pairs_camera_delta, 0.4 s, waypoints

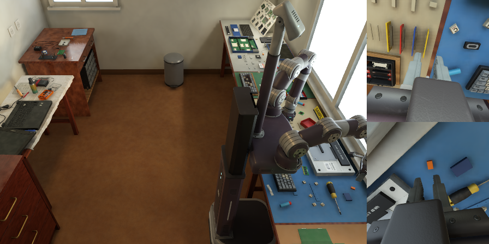R 986 311 1675, -1 75 67, -46 59 -67, 21. L 676 20 2000, -2 75 66, 2 66 -75, 25. Base. Camera 1435, 0 -75 -66

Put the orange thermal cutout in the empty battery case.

R: position x=-5 y=+9 z=+3 rotation rx=+0.0 ry=+0.1 rz=-0.1 | L: position x=-4 y=-1 z=-1 rotation rx=+0.4 ry=+0.7 rz=-0.1
